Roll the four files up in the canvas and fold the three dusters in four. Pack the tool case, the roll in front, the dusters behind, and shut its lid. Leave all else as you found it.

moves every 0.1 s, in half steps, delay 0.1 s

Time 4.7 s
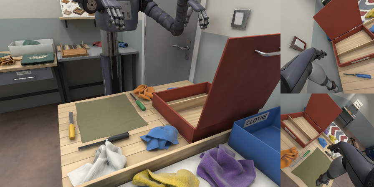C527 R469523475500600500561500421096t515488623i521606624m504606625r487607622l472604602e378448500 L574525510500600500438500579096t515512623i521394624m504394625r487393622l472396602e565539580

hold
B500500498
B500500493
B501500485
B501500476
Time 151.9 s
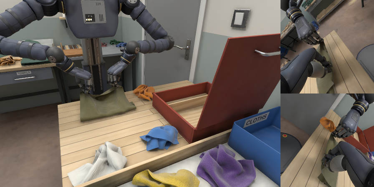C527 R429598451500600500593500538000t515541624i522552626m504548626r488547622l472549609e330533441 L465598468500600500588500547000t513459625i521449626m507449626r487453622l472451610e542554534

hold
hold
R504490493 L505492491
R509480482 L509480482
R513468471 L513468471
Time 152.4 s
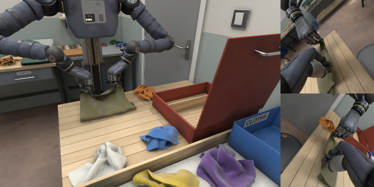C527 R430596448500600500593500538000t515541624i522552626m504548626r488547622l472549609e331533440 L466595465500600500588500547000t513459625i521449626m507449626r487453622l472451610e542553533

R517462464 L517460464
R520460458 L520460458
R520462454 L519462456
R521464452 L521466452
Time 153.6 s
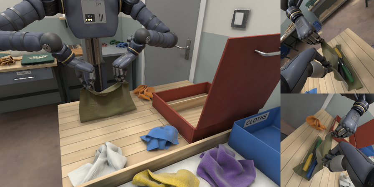C527 R441580426500600500593500538000t515541624i522552626m504548626r488547622l472549609e342530430 L477580443500600500588500547000t513459625i521449626m507449626r487453622l472451610e543546516

hold
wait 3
L500500500
hold
R496496507501500498500 L497498505
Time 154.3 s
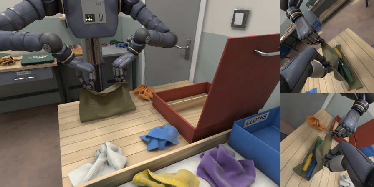C527 R441580426500600500593500538000t515541624i522552626m504548626r488547622l472549609e342530430 L477580443500600500588500547000t513459625i521449626m507449626r487453622l472451610e543546516

R493494514 L493494514499500502500
R488490523501500498500 L490490524
R486486531502500496500 L488486532498500504500
R484484535502500496500 L483484536
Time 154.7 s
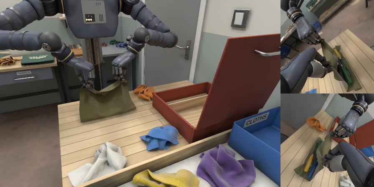C527 R439579429501600501593499538000t515541624i522552626m504548626r488547622l472549609e339529432 L475578446499600499588501547000t513459625i521449626m507449626r487453622l472451610e544546518

R483484536502500496500 L483484536500500504500
R484484535502500496500e475482509 L486484535499500506500
R484484535503500495500 L486484535497500505500
R484482535503500495500 L484482535498500504500
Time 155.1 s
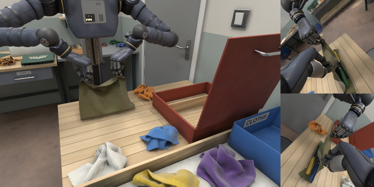C527 R435575438505600502593495538000t515541624i522552626m504548626r488547622l472549609e333526434 L471575455495600498588505547000t513459625i521449626m507449626r487453622l472451610e546546523

R484482535503500495500 L485480533497500505500
R482482534503500495500 L485482533497500505500
R482482534503500495500 L486482535497500505500
R485480533503500495500 L486482535497500505500
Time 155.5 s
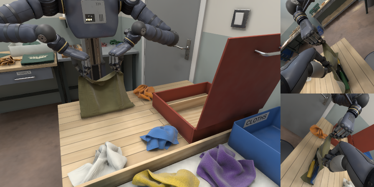C527 R432571444508600504592491537000t515541624i522551626m504548626r488547622l472549609e327523438 L468571461492600496588509547000t513459625i521449626m507449626r487453622l472451610e547546528

R485480533503500495500 L487482534499500506500
R487484529503500495500 L488484527499500506500
R490488519 L492488520498500504500
R494494511501500498500 L494494511
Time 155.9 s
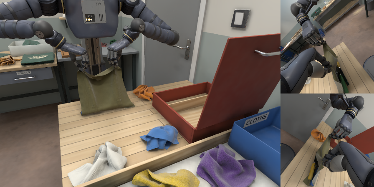C527 R429567451512599505592487537000t515541624i522551626m504548626r488547622l472549609e323520441 L465567468488599494587513547000t513459625i521449626m507449626r487453622l472451610e548545532

L498498504
hold
hold
hold
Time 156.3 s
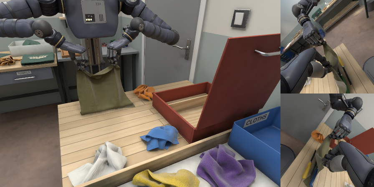C527 R429567451513599505592486537000t515541624i522551626m504548626r488547622l472549609e322520441 L465567468488599494588514546000t513459625i521449626m507449626r487453622l472451610e548545532

hold
hold
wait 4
R501498498 L501498498
R504496488501500498500 L506496489499500502500
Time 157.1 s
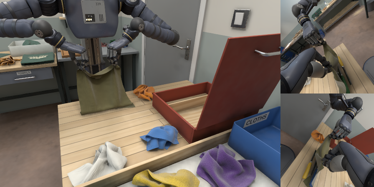C527 R429567451512599506592486537000t515541624i522551626m504548626r488547622l472549609e323520441 L465567468488599494588514546000t513459625i521449626m507449626r487453622l472451610e548545532

R511492474 L511492474
R520486458501500498500 L520486458499500502500
R523480447501500498500 L525480448498500504500
R526478442502500496500 L528478442
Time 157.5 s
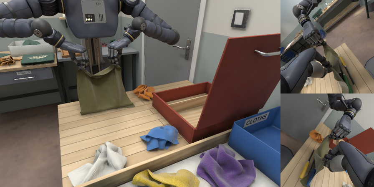C527 R432564443514599506592485537000t515541624i522551626m504548626r488547622l472549609e326521438 L469564460486599493587516546000t513459625i521449626m507449626r487453622l472451610e549544528

R525478443 L525478443499500502500
R521478452499500497500 L522478450496500503500
R518476457497500496500 L520478458
R516478465496500495500 L518478466496500500500
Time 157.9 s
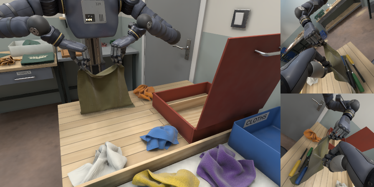C527 R437560433516599507591483537000t515541624i522551626m504548626r488547622l472549609e332522434 L473560450485598492587518546000t513459625i521449626m507449626r487453622l472451610e548542522

R516478470496500495500 L516478470494500499500
R513478471496500495500 L513478471494500499500
R513478471496500495500 L513476471494500499500
R512476473496500495500 L513476471493498501500
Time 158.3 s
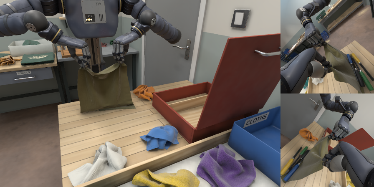C527 R441555426520598503591481538000t515541624i522551626m504548626r488547622l472549609e335522432 L477555443485598488587519545000t513459625i521449626m507449626r487453622l472451610e548540518

R512474473496500495500e510490489 L512474473493500501500
R509470478496500495500 L511470479494500499500
R507468483497500494500 L508466484493500501500
R503464490497500494500 L505464491493500501500
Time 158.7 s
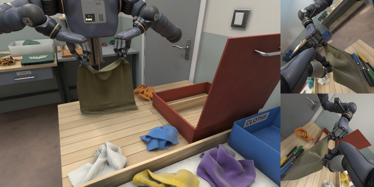C527 R443549421522597501590479538000t515541624i522551626m504548626r488547622l472549609e336520430 L479549438485597483587521544000t513459625i521449626m507449626r487453622l472451610e548538515

R501460498497500494500 L501462498493500501500
R497460505497500494500 L499460506494500503500
R496462507498500495500 L498462508494500503500
R496470507498500495500 L498470508495500502500
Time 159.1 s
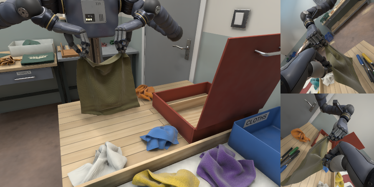C527 R443541420527596498589476539000t515541624i522551626m504548626r488547622l472549609e335518430 L479541438483596478587525543000t513459625i521449626m507449626r487453622l472451610e549535514

R498478504 L499478506
R499488502499500497500 L499488502497500501500
hold
hold
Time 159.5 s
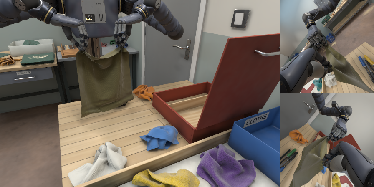C527 R442537421530595498588474539000t515541624i522551626m504548626r488547622l472549609e335517430 L479537438483595476587526542000t513459625i521449626m507449626r487453622l472451610e550534514

hold
hold
hold
hold
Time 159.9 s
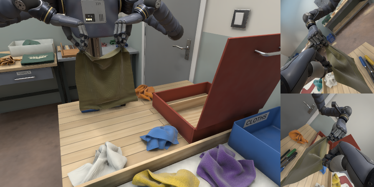C527 R442537421530595498588474539000t515541624i522551626m504548626r488547622l472549609e335517430 L479537438483595476587526542000t513459625i521449626m507449626r487453622l472451610e550534514

hold
hold
hold
hold
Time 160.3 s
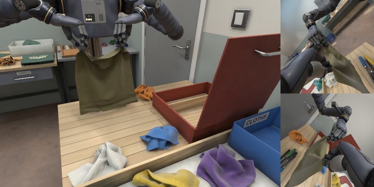C527 R442537421530595498588474539000t515541624i522551626m504548626r488547622l472549609e335517430 L479537438483595476587526542000t513459625i521449626m507449626r487453622l472451610e550534514

hold
hold
hold
hold
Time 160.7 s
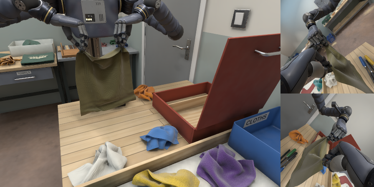C527 R442537421530595498588474539000t515541624i522551626m504548626r488547622l472549609e335517430 L479537438483595476587526542000t513459625i521449626m507449626r487453622l472451610e550534514

hold
hold
hold
hold
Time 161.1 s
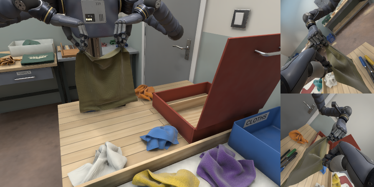C527 R442537421530595498588474539000t515541624i522551626m504548626r488547622l472549609e335517430 L479537438483595476587526542000t513459625i521449626m507449626r487453622l472451610e550534514

hold
hold
hold
hold
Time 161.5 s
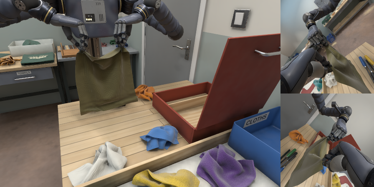C527 R442537421530595498588474539000t515541624i522551626m504548626r488547622l472549609e335517430 L479537438483595476587526542000t513459625i521449626m507449626r487453622l472451610e550534514

hold
hold
hold
hold
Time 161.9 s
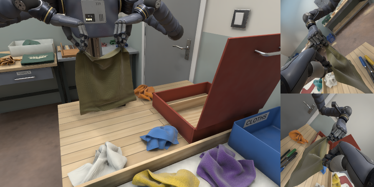C527 R442537421530595498588474539000t515541624i522551626m504548626r488547622l472549609e335517430 L479537438483595476587526542000t513459625i521449626m507449626r487453622l472451610e550534514

hold
hold
hold
hold
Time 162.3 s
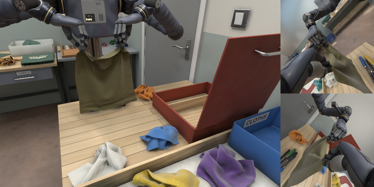C527 R442537421530595498588474539000t515541624i522551626m504548626r488547622l472549609e335517430 L479537438483595476587526542000t513459625i521449626m507449626r487453622l472451610e550534514

hold
hold
hold
hold
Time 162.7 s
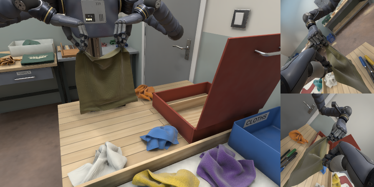C527 R442537421530595498588474539000t515541624i522551626m504548626r488547622l472549609e335517430 L479537438483595476587526542000t513459625i521449626m507449626r487453622l472451610e550534514

hold
hold
hold
hold
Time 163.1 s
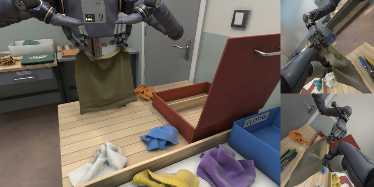C527 R442537421530595498588474539000t515541624i522551626m504548626r488547622l472549609e335517430 L479537438483595476587526542000t513459625i521449626m507449626r487453622l472451610e550534514

hold
hold
hold
hold
R500508500 L500506500
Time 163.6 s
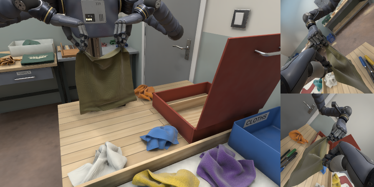C527 R442537421530595498588474539000t515541624i522551626m504548626r488547622l472549609e335517430 L479537438483595476587526542000t513459625i521449626m507449626r487453622l472451610e550534514

R500516500497500501500 L500516500497500496500
R500524500493500501500 L500526500497500494500
R500530500491500500500 L499530502496500495500
R501536498491500500500 L501534498494500495500
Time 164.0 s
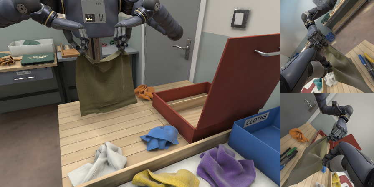C527 R443543421529595493588476540000t515541624i522551626m504548626r488547622l472549609e334519431 L479543438486595473587525542000t513459625i521449626m507449626r487453622l472451610e550536516

R504536493491502500500 L502536492495500493500
R510540481491502500500 L508542480495498493500
R517546468491502500500 L513546466493498492500
R519548460488502501500e517516493 L517548459493498492500
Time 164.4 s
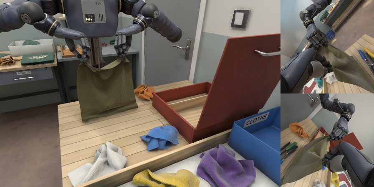C527 R445552416529595486589478541000t515541624i522551626m504548626r488547622l472549609e335522431 L481552433492595469589521541000t513459625i521449626m507449626r487453622l472451610e548539517

R520546458488502501500e521512491 L518546457493498492500
R520546458488502501500 L520544458491498491500
R520544458488502501500 L519544460491498491500
R520544458489502499500 L519546460493498492500
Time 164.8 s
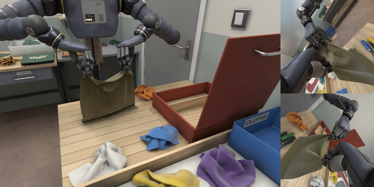C527 R449561407528594479589482541000t515541624i522552626m504548626r488547622l472549609e340526430 L485561424498593464589518542000t513459625i521449626m507449626r487453622l472451610e546542515

R520544458489502499500 L518546457493498492500
R520546458488502501500 L518546457493498492500
R520546458488502501500 L520544458493498492500
R519546460488502501500 L520544458491498491500
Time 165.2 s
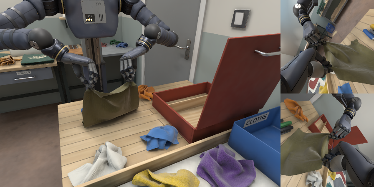C527 R453571398528592471590485541000t515541624i522552626m504548626r488547622l472549609e346530429 L490571415504592460589515542000t513459625i521449626m507449626r487453622l472451610e542545512

R519544460488502501500 L518544457491498491500
R520544458489502499500 L518544457493498492500
R520544458489502499500 L518544457493498492500
R520546458488502501500 L518544457493498492500
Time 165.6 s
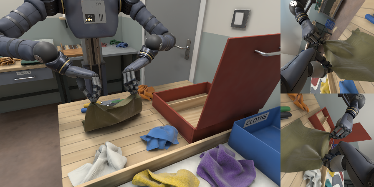C527 R458580389528589464590488541000t515541624i522552626m504548626r488547622l472549609e353535428 L494580406510589455590511543000t513459625i521449626m507449626r487453622l472451610e538547509

R521544459488502501500 L520544458493498492500
R521542461489502499500 L519542460491498491500
R519538460488502498500 L519538460490498493500
R519536460488502498500 L517536459490498493500
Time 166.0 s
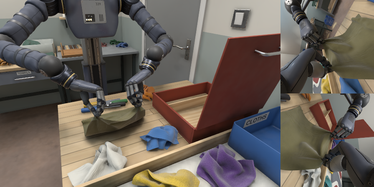C527 R463590379528585455591492541000t515541624i522552626m504548626r488547622l472549609e360540428 L499590395517585450590508543000t513459625i521449626m507449626r487453622l472451610e534549505

R519534460488502498500e535510498 L517534459490498493500
R519534460489502499500 L518534462490498493500
R519534460489502499500 L518534462492498494500
R519534460488502498500 L517534459493498492500
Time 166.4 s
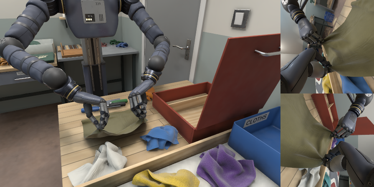C527 R466597371528582449591493540000t515542624i522552626m504548626r488547622l472549609e369542428 L502597388521581446590506544000t513459625i521449626m507449626r487453622l472451610e528550499

R519534460488502498500 L517534459490498493500
R519534460489504499500 L517534459490498493500
R518532462489504499500 L518534462492496494500
R515526467490502497500 L515526467492498494500
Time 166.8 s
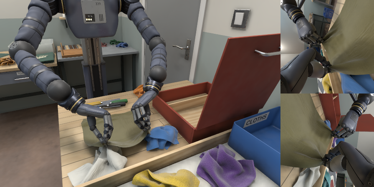C527 R471605361528576442592496539000t515542624i522552626m504548626r488547622l472549609e380546429 L507605378527576441589504546000t513459625i521449626m507449626r487453622l472451610e521550493

R509520478492500498500 L511518479494498495500
R506510489 L506508489
hold
hold
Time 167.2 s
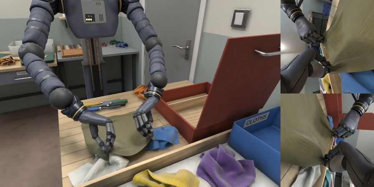C527 R472607359529575440592496539000t515542624i522552626m504548626r488547622l472549609e385547430 L508607375529575440589503546000t512459625i521449626m507449626r487453622l472451610e517549490

hold
hold
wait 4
R500482500503500499500 L500484500501502503500
R500462500505498498500 L500464500502504505500
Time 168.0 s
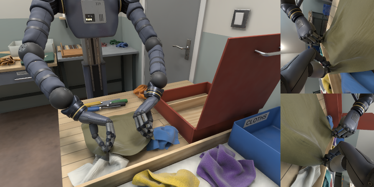C527 R472606359529575440592496539000t515542624i522552626m504548626r488547622l472549609e384546430 L508606376528575440589504546000t512459625i521449626m507449626r487453622l472451610e518549490

R497440501508496497500 L502440501503504508500
R496428503511494497500 L501426503504506509500
R498418499511494497500e476464476 L502416501503506511500
R500418500511494497500e481462476 L502416501503506511500e533468497
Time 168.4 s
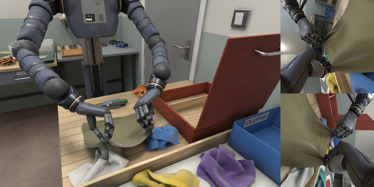C527 R472591359533578447590491542000t515542624i522552626m504548626r488547622l472549609e380541426 L508591376520578441590509542000t512459625i521449626m507449626r487453622l472451610e524545490

R500418500511494497500e486464479 L502418501505506512500
R498418499511494497500e491466482 L500418500505506512500
R499418497509494496500e495466484 L501420498504506509500
R500418496509494496500 L504418497503506508500
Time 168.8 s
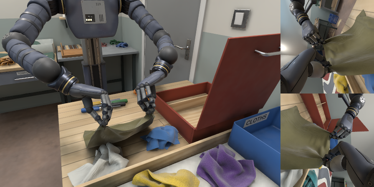C527 R472573359537581454588486545000t515542624i522552626m504548626r488547622l472549609e377533422 L508574376512581443591514539000t512459625i521449626m507449626r487453622l472451610e529538489

R501420494509496496500 L505418494502504510500
R503420490509496496500 L506420492503504508500
R505420491506496497500 L504420493503504508500
R504420493506496497500 L504420493503504508500
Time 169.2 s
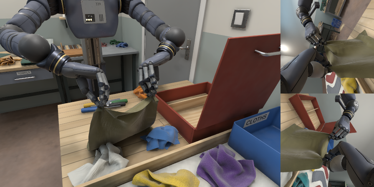C527 R472558358540582460586481547000t515542624i522552626m504548626r488547622l472549609e379526419 L509558375506582443591519536000t512459625i521450626m507449626r487453622l472451610e531530486

R502418492506496497500 L504420493503504508500
R502422492506496497500e514454487 L504420493501504507500
R503436495506496497500 L503436495501504507500
R500454496505498498500 L503456495
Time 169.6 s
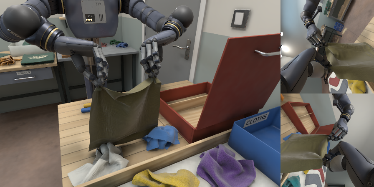C527 R473542356543583465584477548000t515542624i522552626m504548626r488547622l472549609e382517416 L509541373499583444591524534000t512459625i521450626m507449626r487453622l472451610e531522482

R502476496 L502476496
hold
R500500500
hold
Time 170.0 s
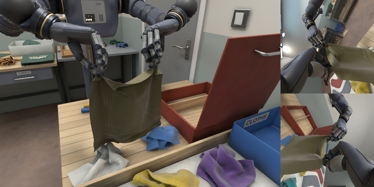C527 R473537356544583466584475548000t515542624i522552626m504548626r488547622l472549609e383515416 L509537373498583445591524533000t512459625i521450626m507449626r487453622l472451610e530520481

hold
hold
hold
hold
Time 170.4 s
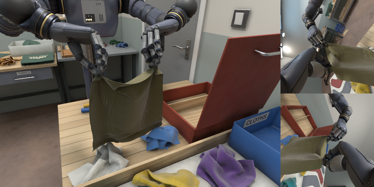C527 R473537356544583466584475548000t515542624i522552626m504548626r488547622l472549609e383515416 L509537373498583445591524533000t512459625i521450626m507449626r487453622l472451610e530520481

hold
hold
hold
hold
